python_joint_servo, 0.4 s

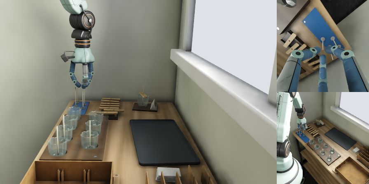R joints -41 29 114 -9 32 -62, 325 294 109, 0 0 -100, -34 94 0, 14, tips 0 -15 147, 13 7 147, -13 8 146. Torso joints 282. Base. Camera 475 -847 390, 6 96 -26, 100 -6 4
arm.servo_j([-0.707, 0.503, 1.990, -0.159, 0.557, -1.083])
arm.gripper.move(0.014)
arm.move_thumb(0.000, -0.015, 0.147)
arm.move_index(0.013, 0.007, 0.147)
arm.move_middle(-0.013, 0.008, 0.146)
torso.move(0.282)
base.move(0.000, 0.000, 0.000)

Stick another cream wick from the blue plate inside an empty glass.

arm.servo_j([-0.702, 0.572, 1.990, -0.179, 0.488, -1.065])
arm.move_index(0.014, 0.008, 0.146)
